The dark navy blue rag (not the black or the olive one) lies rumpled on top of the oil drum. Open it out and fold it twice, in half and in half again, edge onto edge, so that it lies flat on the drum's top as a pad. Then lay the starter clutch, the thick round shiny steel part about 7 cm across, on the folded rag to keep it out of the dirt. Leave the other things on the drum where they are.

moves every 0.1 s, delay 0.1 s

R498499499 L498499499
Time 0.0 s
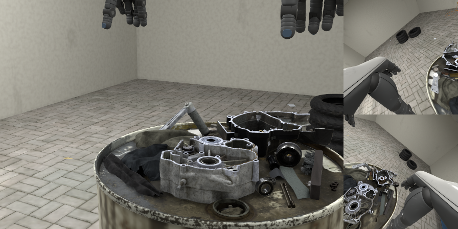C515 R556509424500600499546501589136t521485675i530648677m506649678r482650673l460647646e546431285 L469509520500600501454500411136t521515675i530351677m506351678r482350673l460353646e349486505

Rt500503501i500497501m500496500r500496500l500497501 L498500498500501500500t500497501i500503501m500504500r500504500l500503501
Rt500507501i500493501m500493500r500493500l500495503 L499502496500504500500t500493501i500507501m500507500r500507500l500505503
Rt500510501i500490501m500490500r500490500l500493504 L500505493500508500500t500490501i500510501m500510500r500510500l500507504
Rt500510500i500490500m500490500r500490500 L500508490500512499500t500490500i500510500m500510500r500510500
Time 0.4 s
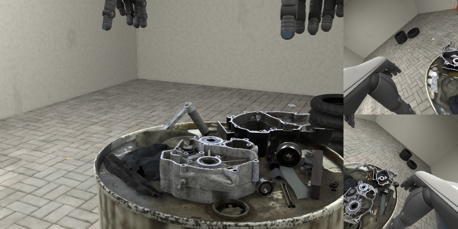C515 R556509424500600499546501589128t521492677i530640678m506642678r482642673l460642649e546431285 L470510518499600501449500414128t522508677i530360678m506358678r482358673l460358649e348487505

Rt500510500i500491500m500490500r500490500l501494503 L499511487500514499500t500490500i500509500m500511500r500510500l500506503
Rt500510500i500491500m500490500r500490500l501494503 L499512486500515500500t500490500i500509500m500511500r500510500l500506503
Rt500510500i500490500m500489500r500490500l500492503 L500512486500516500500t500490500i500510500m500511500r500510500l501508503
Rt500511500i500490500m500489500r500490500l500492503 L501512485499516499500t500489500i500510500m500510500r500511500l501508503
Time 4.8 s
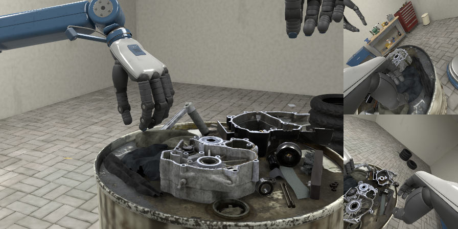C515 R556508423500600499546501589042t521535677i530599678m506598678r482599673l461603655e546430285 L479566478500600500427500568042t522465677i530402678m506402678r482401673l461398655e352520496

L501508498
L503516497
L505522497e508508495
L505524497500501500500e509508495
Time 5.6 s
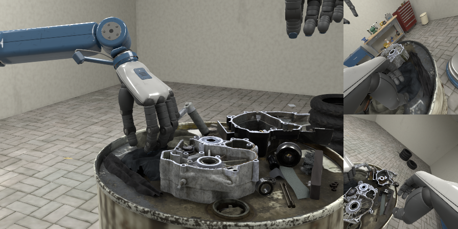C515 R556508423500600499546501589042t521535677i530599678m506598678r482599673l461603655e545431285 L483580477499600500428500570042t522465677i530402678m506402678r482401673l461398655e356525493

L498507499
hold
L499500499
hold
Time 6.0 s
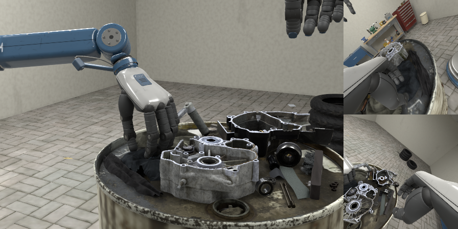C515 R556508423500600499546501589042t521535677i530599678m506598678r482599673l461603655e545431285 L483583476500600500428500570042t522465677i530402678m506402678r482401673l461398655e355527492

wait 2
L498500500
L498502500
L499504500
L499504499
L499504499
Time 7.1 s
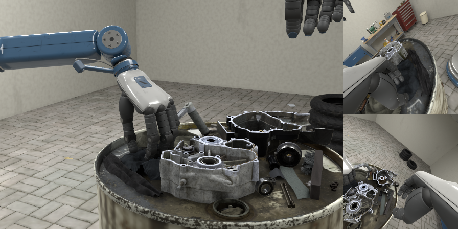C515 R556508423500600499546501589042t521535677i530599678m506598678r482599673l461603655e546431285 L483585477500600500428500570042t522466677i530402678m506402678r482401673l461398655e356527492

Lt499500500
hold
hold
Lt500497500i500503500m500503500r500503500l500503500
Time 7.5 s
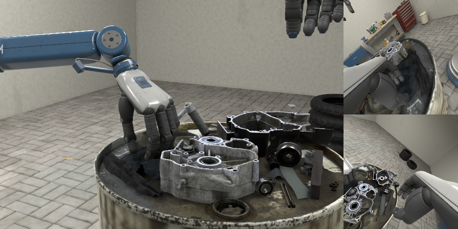C515 R556508423500600499546501589042t521535677i530599678m506598678r482599673l461603655e545431285 L483585477500600500428500570043t521465677i530401678m506402678r482401673l461398655e355528492

L499501500t500495500i500505500m500505500r500505500l500505500
Lt500495500m500505500r500505500l500505500
L499502499t500495500i500505500m500505500r500505500l500505500
Lt500495500i500505500m500505500r500505500l500505500
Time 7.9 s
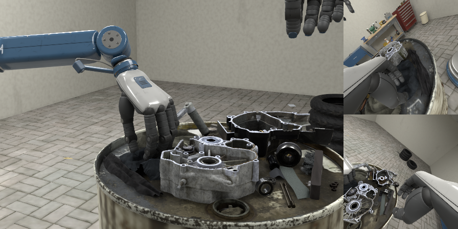C515 R556508423500600499546501589042t521535677i530599678m506598678r482599673l461603655e546431285 L483585477500600500428500570033t521462677i530407678m506407678r483407673l461404655e356528492

Lt500495500i500505500m500505500r500505500l500505500
Lt500494500i500505500m500505500r500505500l500505500
Lt500494500i500505500m500505500r500505500l500505500
Lt500493499i500505500m500505500r500505500l500505500
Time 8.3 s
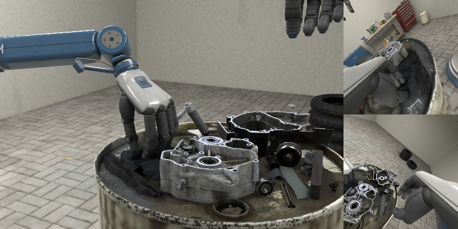C515 R556508423500600499546501589042t521535677i530599678m506598678r482599673l461603655e546431285 L483585477500600500428499570025t521459677i530412678m506413678r483412673l461410655e356527492

Lt500492499i500506500m500505500r500505500l500505500
Lt500493499i500506500m500505500r500505500l500505500
Lt500495500i500506500m500505500r500505500l500505500
Lt500496500i500506500m500505500r500505500l500505500
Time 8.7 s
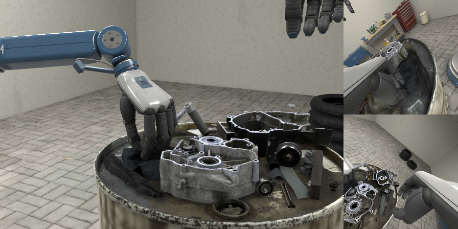C515 R556508423500600499546501589042t521535677i530599678m506598678r482599673l461603655e546431285 L483585476500600500428500570010t521451677i530419678m506420678r483419673l461416655e356528492

Lt500496500i500507500m500505500r500505500l500505500
Lt500495500i500507500m500505500r500505500l500505500
Lt500495500i500508499m500505500r500505500l500505500
Lt500495500m500506500r500505500l500505500
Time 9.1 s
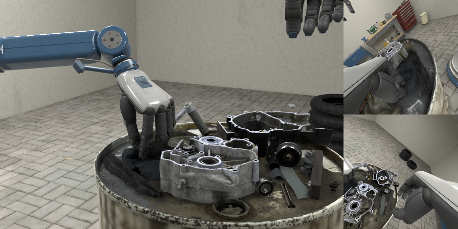C515 R556508423500600499546501589042t521535677i530599678m506598678r482599673l461603655e546431285 L483585476500600500428500570000t521446677i530425679m506426678r482425673l461423655e356528492

L498503500t500498500m500501500
Lt501493498i500507498m500501499
Lt501488496i499510497m500503498
L498503500t501485495i499511496m500504498
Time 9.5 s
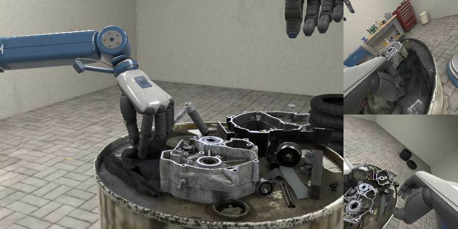C515 R556508423500600499546501589042t521535677i530599678m506598678r482599673l461603655e546431285 L483585477500600500428500570000t521445677i530427679m506429678r482430673l461427655e356528492

L498502500
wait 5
L498503500
hold
hold
L499496499
L500492498502499501500
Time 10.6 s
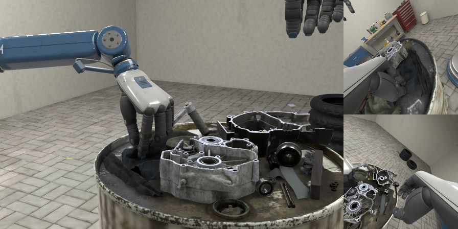C515 R556508423500600499546501589042t521535677i530599678m506598678r482599673l461603655e546431285 L483584477500600500428500570000t521445677i531426679m506429678r482430673l461427655e356528492

L502483496503498502500
L503474494503498503500
L504468494504497505500
L504468495505496506500
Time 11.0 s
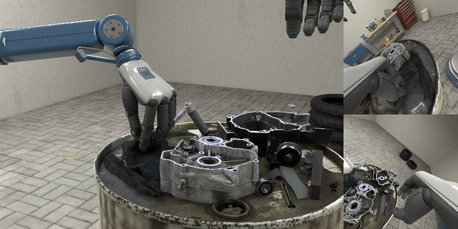C515 R556508423500600499546501589042t521535677i530599678m506598678r482599673l461603655e545431285 L484577475496600503426495568000t521445677i531426679m506429678r482430673l461427655e358524493

L502471496507495508500
L500474497508494510500
L499475497509494511500
L499476497509494512500e528467502
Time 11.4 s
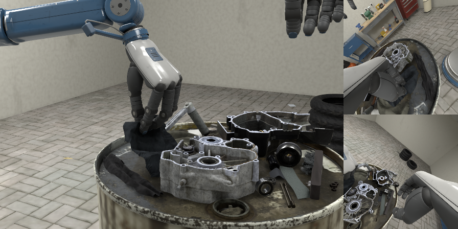C515 R556508423500600499546501589042t521535677i530599678m506598678r482599673l461603655e545431285 L484566475483598513423479560000t521445677i531426679m506429678r482430673l461427655e365514495

L499477497509494513500
L499479498509494513500
L499484498509494513500
L499489498509495513500
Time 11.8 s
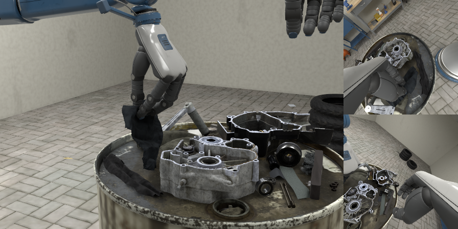C515 R556508423500600499546501589042t521535677i530599678m506598678r482599673l461603655e545431285 L483557474464591522424458549000t521445677i531426679m506429678r482430673l461427655e375501496

L498496498509496514500i498511496
L498502499508497514500
L498505500508497514500
L498505500508497514500
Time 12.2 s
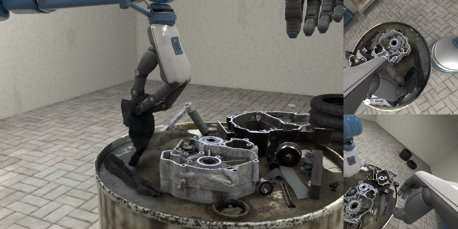C515 R556508423500600499546501589042t521535677i530599678m506598678r482599673l461603655e545430285 L482556475445578529432438538000t521445677i530426679m506429678r482430673l461427655e388493492

L498504500508497514500
L499505500507497513500
L499504499506498510500
L498502499504499506500
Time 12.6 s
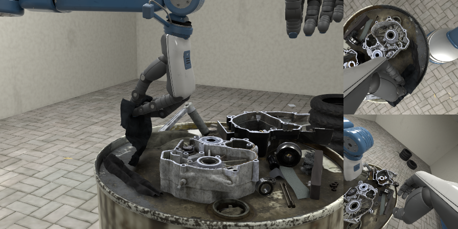C515 R556508423500600499546501589042t521535677i530599678m506598678r482599673l461603655e545430285 L481557475429562534444422527000t521445677i530426679m506429678r482430673l461427655e400491485

hold
L497499500501500500500
L498499500
hold
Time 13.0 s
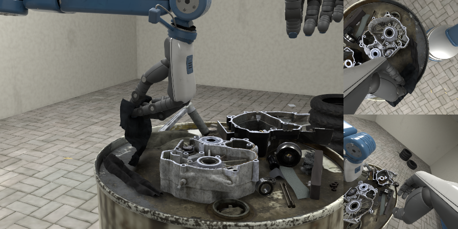C515 R556508423500600499546501589042t521535677i530599678m506598678r482599673l461603655e545430285 L481557475427559535447419525000t521445677i530426679m506429678r482430673l461427655e403490483

hold
L498499499501500502500
L496500499502500505500
L495501499504500509500
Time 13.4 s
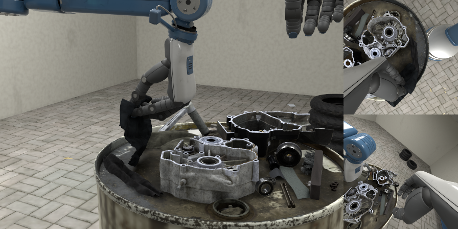C515 R556508423500600499546501589042t521535677i530599678m506598678r482599673l461603655e545430285 L480558476426557535448418524000t521445677i530426679m506429678r482430673l461427655e403490483

L494502499506500512500
L496504499506500512500e524498479
L498506498505501509500
L502509497
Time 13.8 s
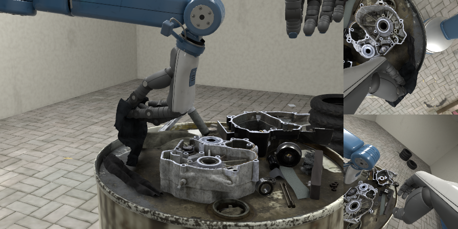C515 R556508423500600499546501589042t521535677i530599678m506598678r482599673l461603655e545430285 L479559476417540539463409517000t521445677i530426679m506429678r482430673l461427655e412490475

L505511496500500500500
L508511496498500496500
L509510496498500494500
L510509495497501492500
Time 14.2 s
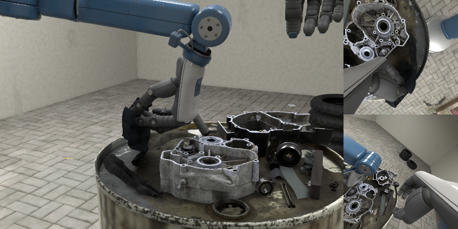C515 R556508423500600499546501589042t521535677i530599678m506598678r482599673l461603655e545430285 L482563475418542538462409518000t521445677i530426679m506429678r482430673l461427655e414492473

L511508494496500491500
L511508495495500489500
L510508496494500488500
L509508497494500487500
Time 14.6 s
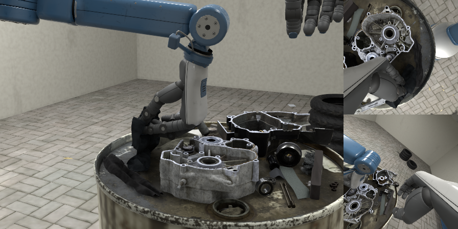C515 R556508423500600499546501589042t521535677i530599678m506598678r482599673l461603655e545430285 L488569472426557535448418524000t521445677i530426679m506429678r482430673l461427655e412495475

L507508497494500487500
L505506498495500489500
L503503499496500492500
hold
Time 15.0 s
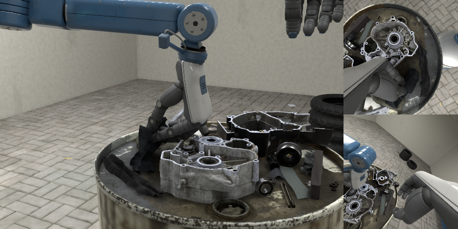C515 R556508423500600499546501589042t521535677i530599678m506598678r482599673l461603655e545430285 L492572471435569531438427529000t521445677i530426679m506429678r482430673l461427655e407498478

hold
L498499499
hold
hold
hold
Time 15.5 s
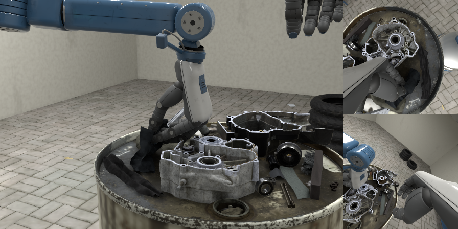C515 R556508423500600499546501589042t521535677i530599678m506598678r482599673l461603655e545430285 L492572471436570530436429530000t521445677i530426679m506429678r482430673l461427655e405499479

hold
L498499500
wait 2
L498499499
hold
L497496499
L496492500501500500500e502494500
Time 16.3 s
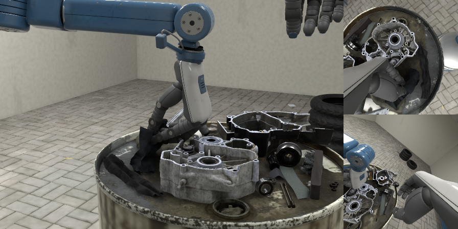C515 R556508423500600499546501589042t521535677i530599678m506598678r482599673l461603655e545430285 L492573471436570530436429530000t521445677i530426679m506429678r482430673l461427655e405499479

L492485501501500501500e501490502
L488477502501500502500e499487504
L483472504501500503500
L478472505501500503500
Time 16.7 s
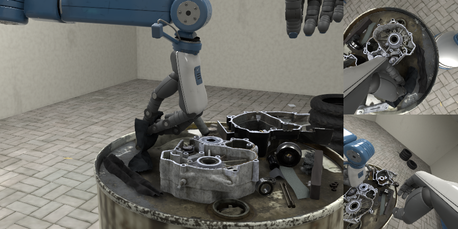C515 R556508423500600499546501589042t521535677i530599678m506598678r482599673l461603655e545430285 L487564472434568532438427529000t521445677i530426679m506429678r482430673l461427655e402494483

L473474508
L468477510
L464482512
L461489513499499500500
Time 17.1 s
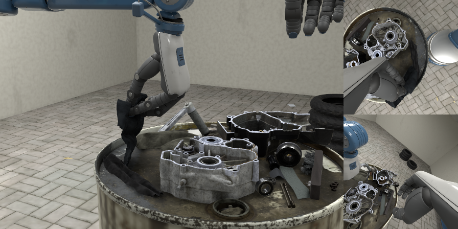C515 R556508423500600499546501589042t521535677i530599678m506598678r482599673l461603655e545430285 L477556475434568533439426529000t521445677i530426679m506429678r482430673l461427655e395491488

L460495514e464499518
L460500513499499499500e465502516
L464506512499500499500e466506513
L469514510498500499500e469509510
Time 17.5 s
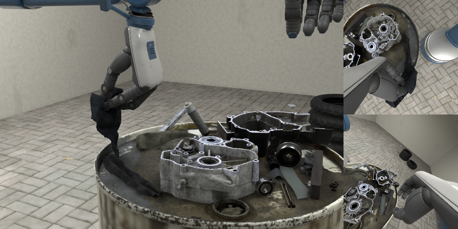C515 R556508423500600499546501589042t521535677i530599678m506598678r482599673l461603655e545431285 L461555481435569532437428529000t521445677i530426679m506429678r482430673l461427655e379490497

L476522507498499499500
L482527504499499498500
L488529502499500498500
L494528500499500498500
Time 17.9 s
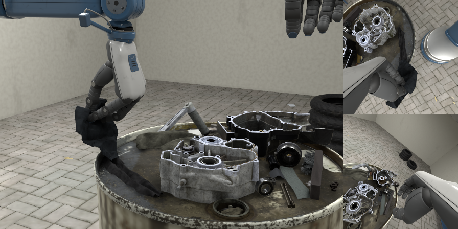C515 R556508423500600499546501589042t521535677i530599678m506598678r482599673l461603655e546431285 L452564484437572530435430530000t521445677i530426679m506429678r482430673l461427655e367495500

L499526498499500498500
L504523497499500497500
L508518496499500497500
L513511495499500497500
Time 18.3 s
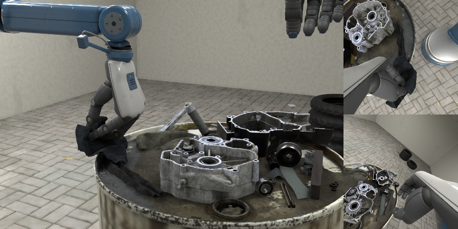C515 R556508423500600499546501589042t521535677i530599678m506598678r482599673l461603655e545431285 L454576483439574529433433532000t521445677i530426679m506429678r482430673l461427655e365503499

L517506493
L520502492499500497500
L520500493
L518499494499500498500
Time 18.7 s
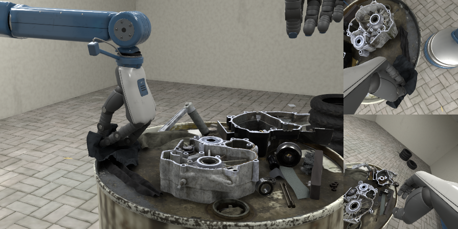C515 R556508423500600499546501589042t521535677i530599678m506598678r482599673l461603655e545431285 L461578480441576527431435532000t521445677i530426679m506429678r482430673l461427655e370504497

L517499494500500498500e517499494
L516499494500501497500e517499494
L516498494e516498494
L515497494499500498500
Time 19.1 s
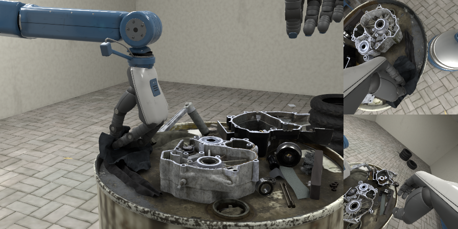C515 R556508423500600499546501589042t521535677i530599678m506598678r482599673l461603655e545430285 L470579478443578527430437533000t521445677i530426679m506429678r482430673l461427655e378504494

L513497495
L509498497500500498500
L504499498
L500499499500500499500
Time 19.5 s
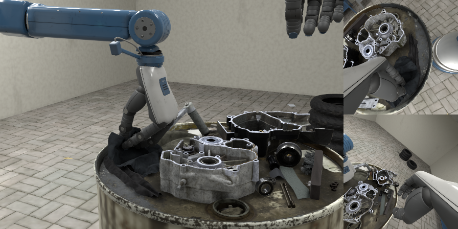C515 R556508423500600499546501589042t521535677i530599678m506598678r482599673l461603655e545431285 L474578476444579527429438533000t521445677i530426679m506429678r482430673l461427655e381504493

hold
hold
hold
L500494499500500501500
L502488498501500502500
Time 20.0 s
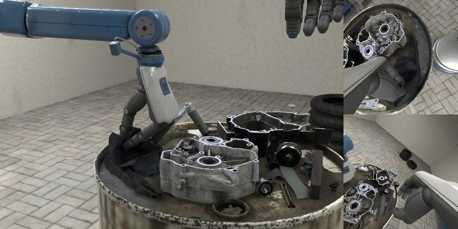C515 R556508423500600499546501589042t521535677i530599678m506598678r482599673l461603655e545431285 L474578476444579526429438534000t521445677i530426679m506429678r482430673l461427655e381504492

L504479497502500503500
L505473497502500504500
L504468497502500504500
L502466498502500505500
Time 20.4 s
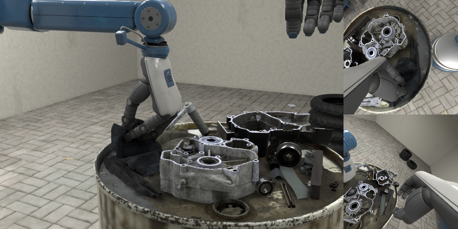C515 R556508423500600499546501589042t521535677i530599678m506598678r482599673l461603655e545431285 L476569476441575528432434532000t521445677i530426679m506429678r482430673l461427655e387498491

L499466499502500505500
L497465499503500505500
L494468500503500505500e509479498
L490471501502500505500e505478500
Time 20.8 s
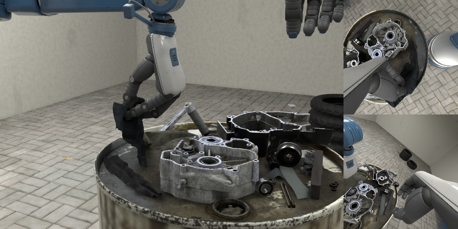C515 R556508423500600499546501589042t521535677i530599678m506598678r482599673l461603655e545430285 L476557475436571530436430530000t521445677i530426679m506429678r482430673l461427655e390492491

L484480504e498479504
L478487507501500502500e489479508
L472494511e481485511
L469497511
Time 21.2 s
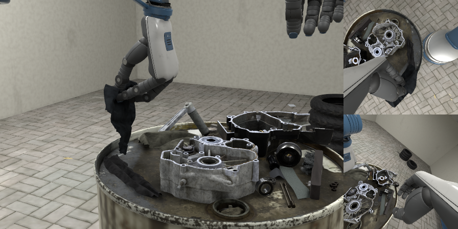C515 R556508423500600499546501589042t521535677i530599678m506598678r482599673l461603655e545430285 L470548477433567532439426528000t521445677i530426679m506429678r482430673l461427655e388483493

L468499511
L468500511
L469501510
L472501510
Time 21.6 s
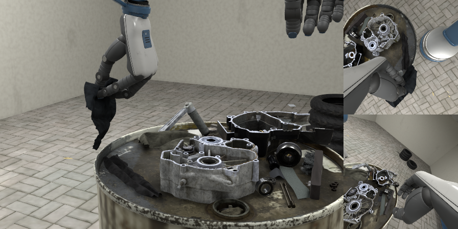C515 R556508423500600499546501589042t521535677i530599678m506598678r482599673l461603655e545431285 L458548482433567533439426528000t521445677i530426679m506429678r482430673l461427655e375482499

L477504508
L483506505
L490507502
L495505501
